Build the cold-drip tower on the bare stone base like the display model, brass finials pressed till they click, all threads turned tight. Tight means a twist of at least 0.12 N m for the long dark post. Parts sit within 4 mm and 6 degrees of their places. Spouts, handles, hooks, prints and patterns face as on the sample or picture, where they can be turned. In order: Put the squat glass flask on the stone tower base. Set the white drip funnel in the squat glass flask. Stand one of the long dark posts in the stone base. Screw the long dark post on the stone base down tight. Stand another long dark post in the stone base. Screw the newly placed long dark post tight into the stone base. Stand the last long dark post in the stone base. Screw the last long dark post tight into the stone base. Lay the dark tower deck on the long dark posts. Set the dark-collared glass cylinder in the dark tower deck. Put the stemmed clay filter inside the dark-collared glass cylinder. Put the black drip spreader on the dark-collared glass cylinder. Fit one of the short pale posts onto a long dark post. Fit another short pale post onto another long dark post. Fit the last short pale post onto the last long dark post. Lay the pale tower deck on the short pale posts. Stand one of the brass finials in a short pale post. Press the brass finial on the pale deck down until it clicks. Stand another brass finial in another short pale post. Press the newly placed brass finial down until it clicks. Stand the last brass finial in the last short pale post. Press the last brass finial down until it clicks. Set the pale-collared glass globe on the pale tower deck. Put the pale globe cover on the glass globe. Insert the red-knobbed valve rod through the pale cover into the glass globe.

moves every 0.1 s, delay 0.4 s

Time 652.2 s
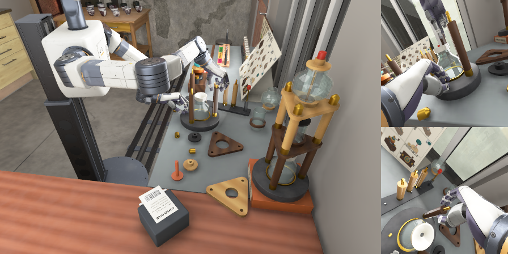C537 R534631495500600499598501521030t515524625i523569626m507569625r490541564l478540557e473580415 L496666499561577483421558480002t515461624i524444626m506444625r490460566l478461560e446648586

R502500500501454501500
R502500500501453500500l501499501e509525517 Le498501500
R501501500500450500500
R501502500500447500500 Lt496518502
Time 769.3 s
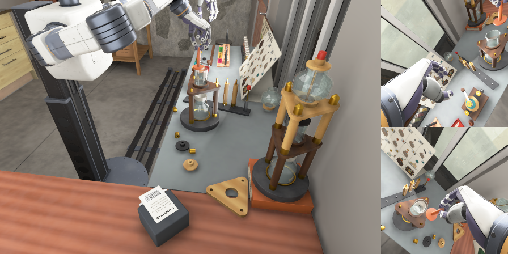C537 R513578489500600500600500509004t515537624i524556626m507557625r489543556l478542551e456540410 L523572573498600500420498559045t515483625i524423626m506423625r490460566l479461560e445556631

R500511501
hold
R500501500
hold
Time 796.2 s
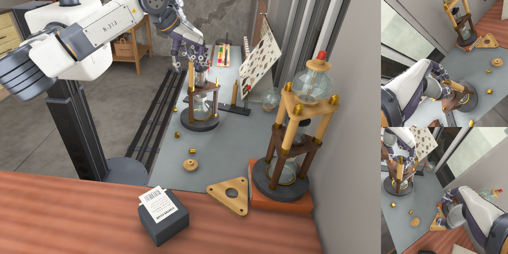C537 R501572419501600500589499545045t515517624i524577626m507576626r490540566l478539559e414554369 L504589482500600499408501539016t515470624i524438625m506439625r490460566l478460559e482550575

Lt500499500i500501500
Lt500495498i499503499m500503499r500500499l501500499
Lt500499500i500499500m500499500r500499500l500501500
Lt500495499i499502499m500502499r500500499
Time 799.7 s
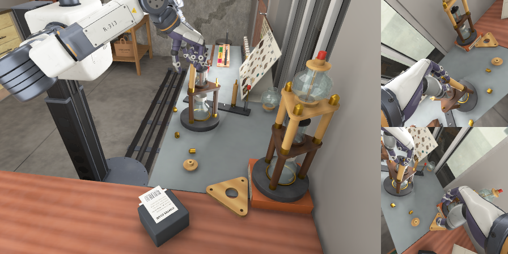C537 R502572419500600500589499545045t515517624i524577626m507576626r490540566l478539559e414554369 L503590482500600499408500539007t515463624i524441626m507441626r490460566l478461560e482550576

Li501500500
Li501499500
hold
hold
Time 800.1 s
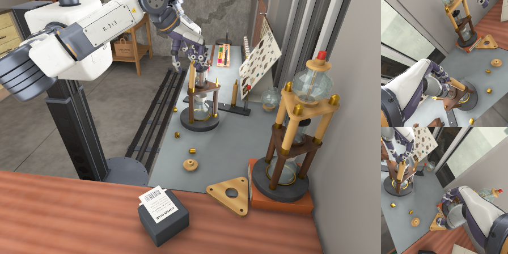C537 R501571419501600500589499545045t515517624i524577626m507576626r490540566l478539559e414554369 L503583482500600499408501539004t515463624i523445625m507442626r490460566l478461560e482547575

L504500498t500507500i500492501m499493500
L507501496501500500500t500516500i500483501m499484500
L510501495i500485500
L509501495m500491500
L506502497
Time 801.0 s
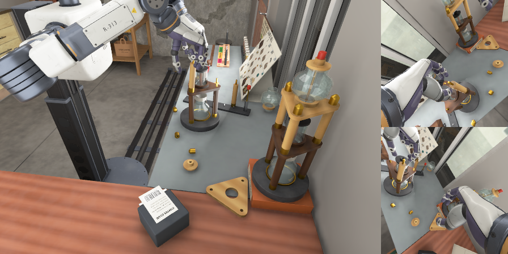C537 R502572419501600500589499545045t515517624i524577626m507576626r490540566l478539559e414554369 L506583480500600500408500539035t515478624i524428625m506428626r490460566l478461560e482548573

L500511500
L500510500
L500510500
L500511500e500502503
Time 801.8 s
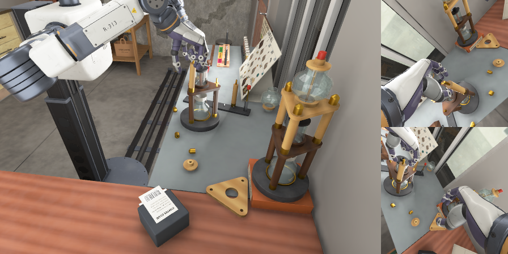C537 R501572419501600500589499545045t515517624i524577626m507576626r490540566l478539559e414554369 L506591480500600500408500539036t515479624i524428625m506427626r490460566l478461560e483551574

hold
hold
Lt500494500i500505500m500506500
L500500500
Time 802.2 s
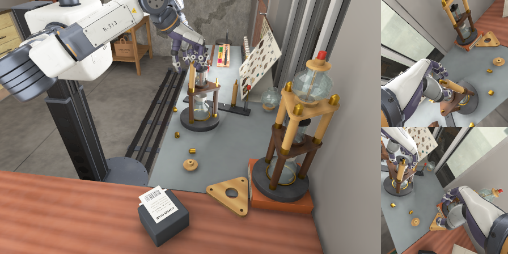C537 R501572419501600500589499545045t515517624i524577626m507576626r490540566l478539559e414554369 L506595480500600500408500539036t515479624i524428625m506427626r490460566l478461560e483553574

Lt500494500i500505500m500506500
Lt500495500i500505500m500506500
Lt500496500i500505500m500506500
Lt500501500i500505500m500506500
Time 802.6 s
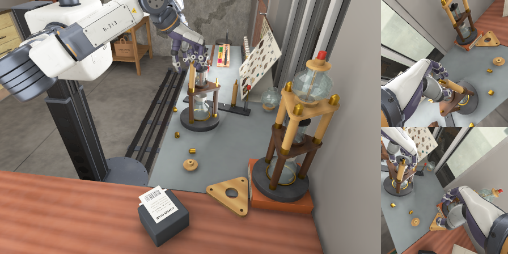C537 R501572419501600500589499545045t515517624i524577626m507576626r490540566l478539559e414554369 L506595480500600500408500539028t515475624i524431625m506432626r490460566l478461560e483553574

Li500505500m500501499
Li500505500
hold
Lt500490498i499503499m500506499r500500499l501500499
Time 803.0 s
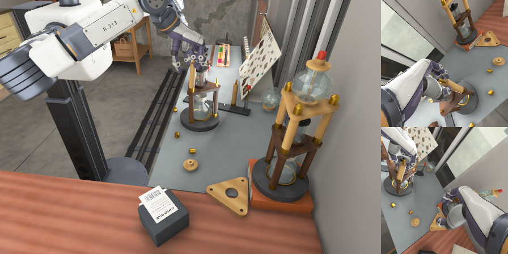C537 R501572419501600500589499545045t515517624i524577626m507576626r490540566l478539559e414554369 L506595480500600500408500539021t515473625i524437625m506437626r490460566l478461560e483553574

Lt501483496i498505498m500509498r500500497l501500497
Lt501488497i499503498m500506498
Lt501487496i499505498m500506497r500500497l501500497
Lt501485496i499506498m499507497r500500497l501499497
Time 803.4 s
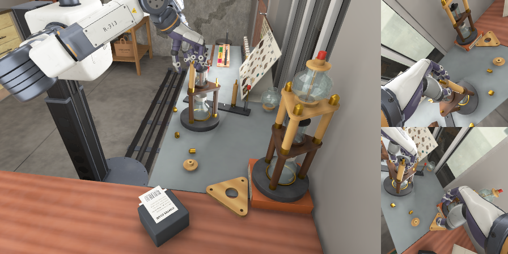C537 R501572419501600500589499545045t515517624i524577626m507576626r490540566l478539559e414554369 L506595480500600500408500539020t515474625i524440626m506438625r490460566l478461559e483553574

L500500500t501484496i499507498m499508497
L499501501r500500497l500500498
L497502502m500508497r500500497l500500498
L496504503t501485496l500500498
L495506503t501484495m500509496r500499498l500499498
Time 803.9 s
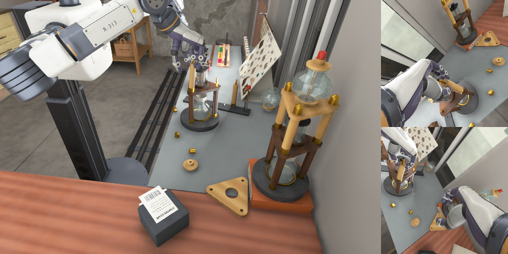C537 R501572419501600500589499545045t515517624i524577626m507576626r490540566l478539559e414554369 L506595480500600500408500539018t515472624i524439625m506439625r490460561l479461555e483553574

L497508502t501482495i498508497m500510496
L499508501t502480494i498509497m500511496l500499499
L500505501t502479493r499499499l500499499
L501503500
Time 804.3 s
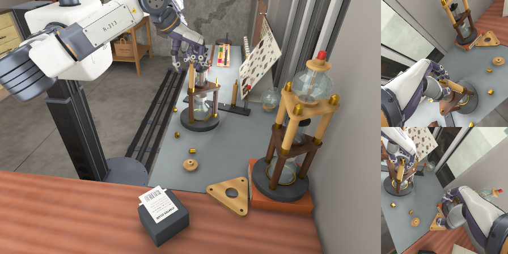C537 R501571419501600500589499545045t515517624i524577626m507576626r490540566l478539559e414554369 L505595481501600500408501539017t515472624i524440625m506439625r491460558l479460552e483553575

L501501500r499499499
L500500500
hold
Lt501482495i498508497m499510496r500498499
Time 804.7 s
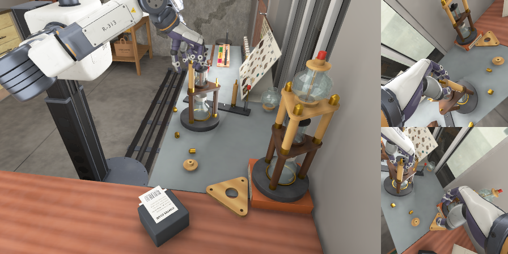C537 R501571419501600500589499545045t515517624i524577626m507576626r490540566l478539559e414554369 L505595481501600500408501539017t516472624i524440625m506439625r490459557l478459551e483553575

Lt500486496i498506498m499508497l500499500
hold
Lt501485496m500508497
Li499506498
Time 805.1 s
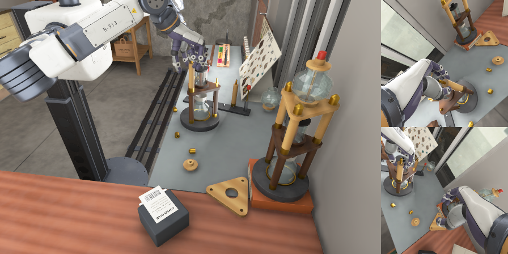C537 R501572419501600500589499545045t515517624i524577626m507576626r490540566l478539559e414554369 L505595481501600500408500539017t516471624i524440625m506439625r490458556l478459551e483553575

hold
hold
hold
hold
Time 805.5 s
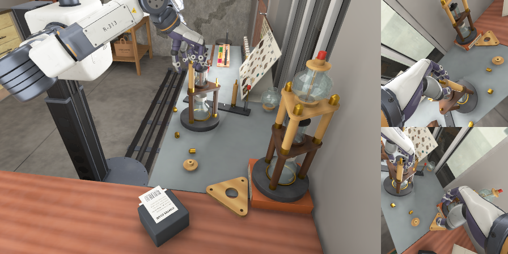C537 R501572419501600500589499545045t515517624i524577626m507576626r490540566l478539559e414554369 L505595481500600500408500539018t515472624i523440625m505439625r490457556l478458551e483553575

hold
hold
hold
hold
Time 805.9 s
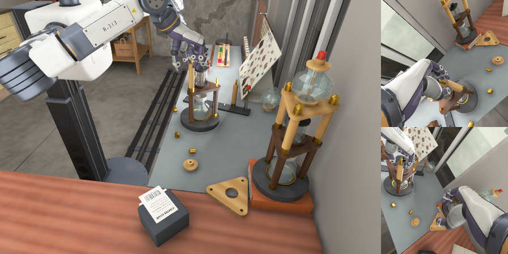C537 R501572419501600500589499545045t515517624i524577626m507576626r490540566l478539559e414554369 L505595481500600500408500539018t515472624i524440625m506439625r490457556l478458551e483553575

hold
hold
hold
hold
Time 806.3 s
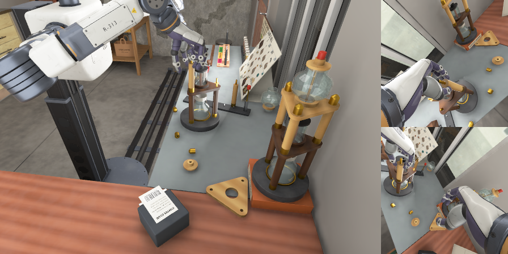C537 R501572419501600500589499545045t515517624i524577626m507576626r490540566l478539559e414554369 L505595481500600500408500539018t515472624i524440625m506439625r490457556l478458551e483553575

hold
hold
hold
hold
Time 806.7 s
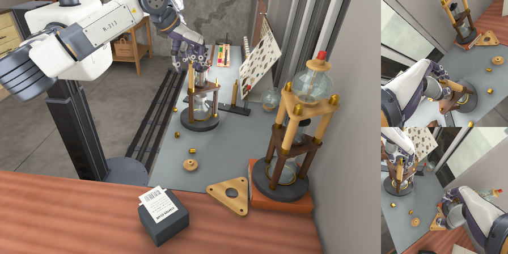C537 R501572419501600500589499545045t515517624i524577626m507576626r490540566l478539559e414554369 L505595481500600500408500539018t515472624i524440625m506439625r490457556l478458551e483553575

Lt500488497i499505499m500507497
Lt500495499i500502499m500503499
Lt500501500i500499500m500499500
Lt500503500i500497500m500497500
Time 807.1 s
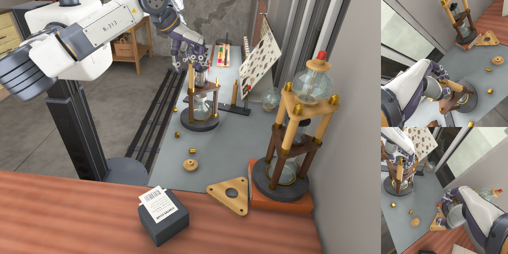C537 R501572419501600500589499545045t515517624i524577626m507576626r490540566l478539559e414554369 L505595481500600500408500539018t515472624i524440625m506439625r490457556l478458551e483553575

Lt500504500i500495500m500495500
Lt500507500i500490500m500490500r500501502l500500502
Lt500503500i500492500m500492500r500502506l501502505
Lr500502504l501503506
L500498500t500499500m501499500r500502506l500501503
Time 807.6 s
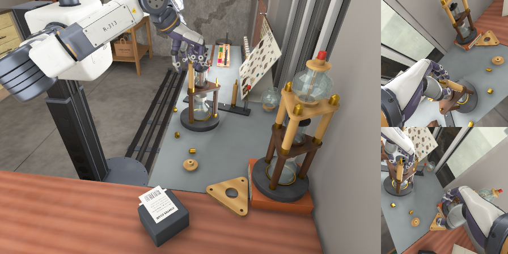C537 R501572419501600500589499545045t515517624i524577626m507576626r490540566l478539559e414554369 L505595481500600500408500539024t515475625i524437625m506436625r490457556l478458551e483553575

L500493500r500501505l500500502
L500485500l500500502
L500474500
L500466500r500500501
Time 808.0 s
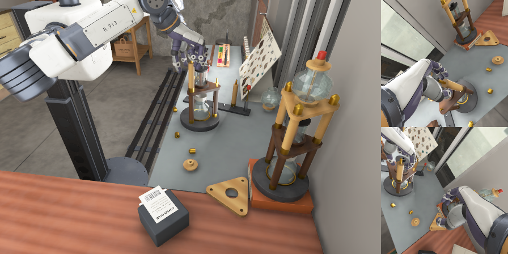C537 R501572419501600500589499545045t515517624i524577626m507576626r490540566l478539559e414554369 L505595481500600500408500539035t515479625i524429625m506428625r490459561l478460556e483553575

L501469501l501500501
L503477504t500502500i500497500m500498500e496486504
L509491514
L517503525l500501501
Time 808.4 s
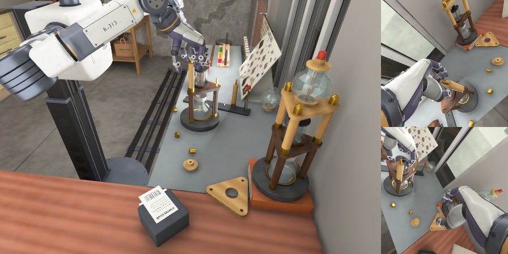C537 R502572419501600500589499545045t515517624i524577626m507576626r490540566l478539559e414554369 L505588481500600500408500539035t515478625i524429625m507428625r490460565l478460558e482549574

L525516536
L529523542
L530529544
L528531542
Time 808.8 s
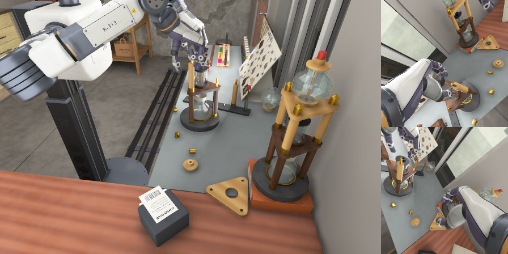C537 R501572419501600501589499545045t515517624i524577626m507576626r490540566l478539559e414554369 L507580485500600500408500539038t515480625i524426625m507427625r490460566l479460559e481547579

L527533540e488519532
L527534539500500500500
L527536539
L526538537
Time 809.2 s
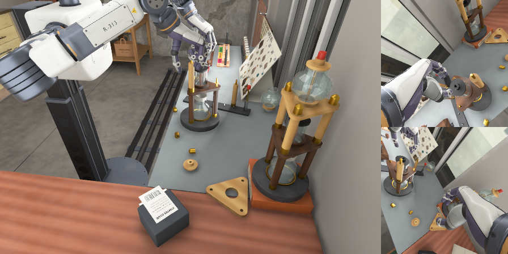C537 R502572419501600500589499545045t515517624i524577626m507576626r490540566l478539559e414554369 L518590501500600500408500539039t515480625i524426625m507426625r490460566l478461560e477556593

L524542534
L521545531
L516543524e493516510
L510538516
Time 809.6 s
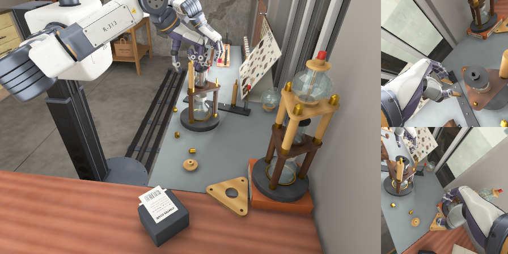C537 R501572419501600500589499545045t515517624i524577626m507576626r490540566l478539559e414554369 L531606518500600500408500539039t515480625i524426625m507426625r490460566l478461560e473564604

L505529508
L502519502
L500509499
hold
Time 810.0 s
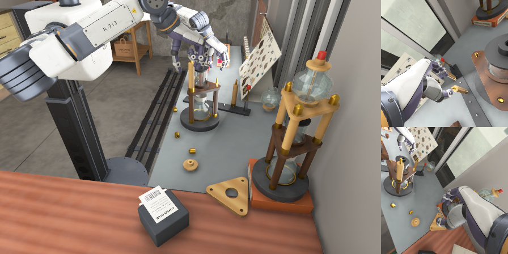C537 R502572419501600500589499545045t515517624i524577626m507576626r490540566l478539559e414554369 L537623529500600500408500539039t515480625i524426625m507426625r490460566l478461560e470571608

hold
L500500500
hold
L500502500
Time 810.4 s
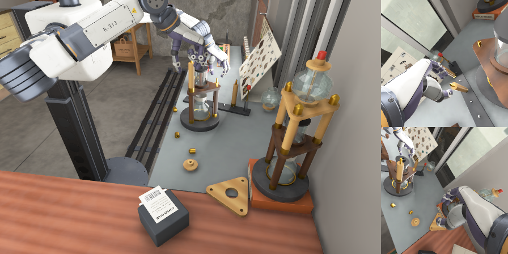C537 R502572419501600500589499545045t515517624i524577626m507576626r490540566l478539559e415554369 L538628529500600500408500539039t515480625i524426625m507426625r490460566l478461560e469573608

L500506500
L500512500
L501518500
L501522500
L500523500
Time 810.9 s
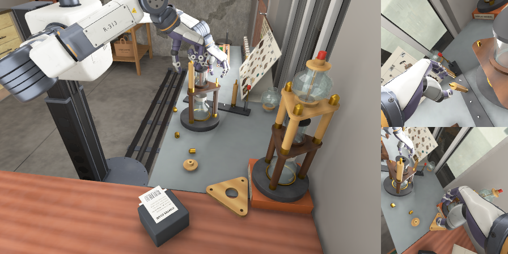C537 R501572419501600500589499545045t515517624i524577626m507576626r490540566l478539559e415554369 L538629529500600500408500539039t515480625i524426625m507426625r490460566l478461560e469574608

L500520500t500494500i500505500m500505500
L499515500
L500510501t500494500m500505500
Lt500495500i500505500m500505500
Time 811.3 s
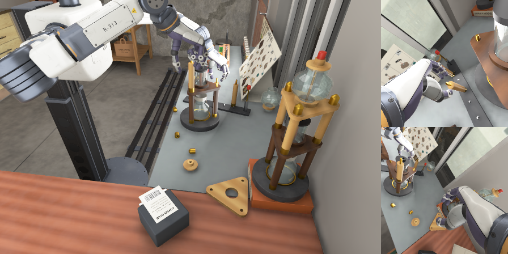C537 R501572419501600500589499545045t515517624i524577626m507576626r490540566l478539559e415554369 L538636529500600500408500539039t515480625i524426625m507426625r490460566l478461560e470578607

Lt500496500m500505500
Lt500495500i500505500m500505500
Lt500495500i500505500m500505500
Lt500501500i500505500m499500500
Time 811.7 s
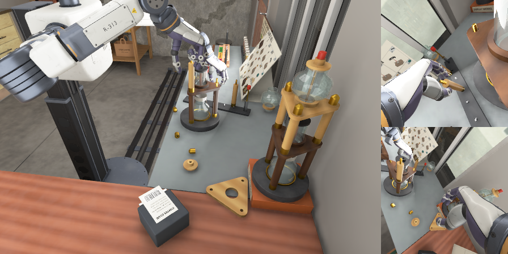C537 R501572419501600500589499545045t515517624i524577626m507576626r490540566l478539559e415554369 L538642529500600500408500539028t515474625i524431625m507432625r490460566l478461560e469580607

L500500500t500496499i499501500m500502499
Lt501488497i499502499m500504498r500500499l501500499
Lt501484495i499504498m500506497r500500497l501500497
Lt501486496
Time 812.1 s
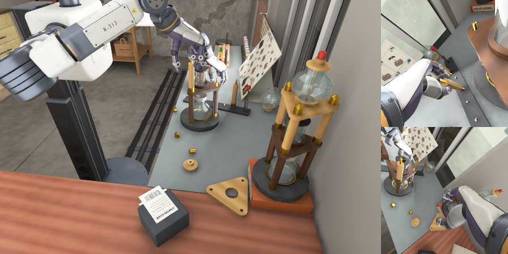C537 R501572419501600500589499545045t515517624i524577626m507576626r490540566l478539559e415554369 L538642529500600500408500539020t515472625i524437626m506436626r490460566l478461560e469580607

L500494500i499507498m499507497r500500497l501500497
L500485500m500507498r500500497l501499497e500489502
L499471499
L497459498t501486496m500508498r500500497l500500498
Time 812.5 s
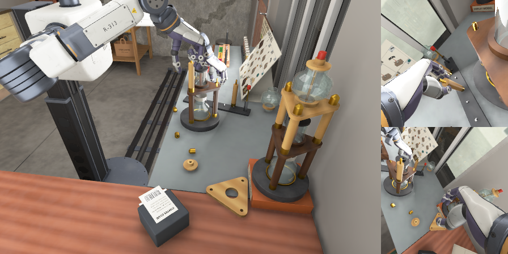C537 R501572419501600500589499545045t515517624i524577626m507576626r490540566l478539559e415554369 L538642529500600500408500539018t516469624i524436625m506436625r490460564l479461558e469580607

L493450496t501484495i499508498m499509497r500499497l500500498
L489447494t501483494i499509497l500500498
L483447491r500499498l500499498
L479448488m500509496r500499498e500476500
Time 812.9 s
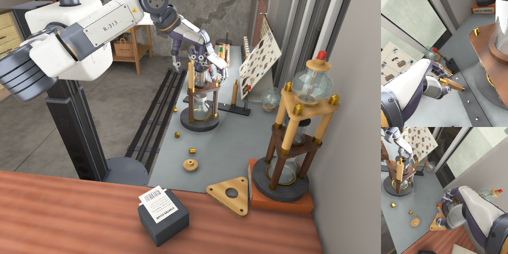C537 R502572419500600500589499545045t515517624i524577626m507576626r490540566l478539559e414554369 L538634529500600500408500539018t516469624i524436625m507436625r490460561l479460554e469575608

L475451486t501483495i498508498l500499499e501476498
L472452484e501475497
L468456483r499499499l500499499
L466458481
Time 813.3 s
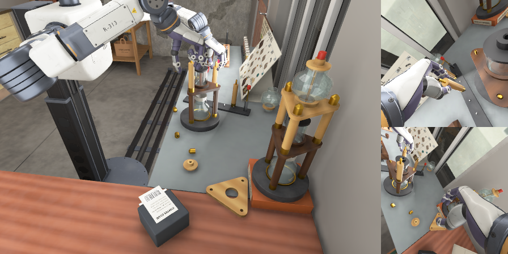C537 R502572419500600500589499545045t515517624i524577626m507576626r490540566l478539559e414554369 L533614526500600500408500539017t515469624i524437625m506437626r490459558l479460552e469567609

L466466481
L469475483
L476487487
L484497491
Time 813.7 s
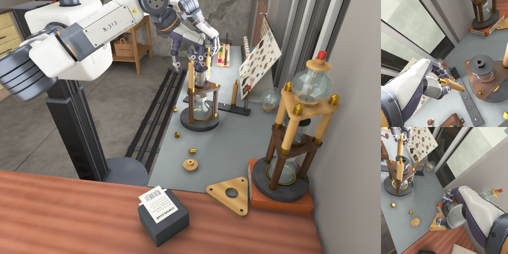C537 R502572419501600500589499545045t515517624i524577626m507576626r490540566l478539559e414554369 L519593519501600500408501539018t515469624i524436625m506437625r490458556l478459551e470557607

L492506496
L497510498
L499508500
L500503500
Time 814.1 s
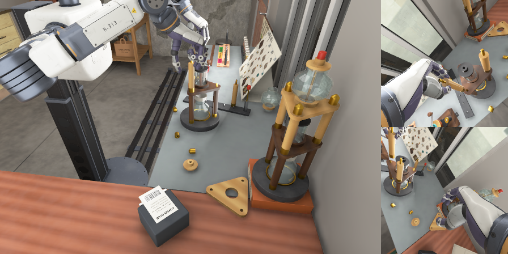C537 R501572419501600500589499545045t515517624i524577626m507576626r490540566l478539559e414554369 L509586514500600500408500539018t515469624i524436625m506437625r490458556l478458551e471554604

hold
hold
L500500500
L500502500
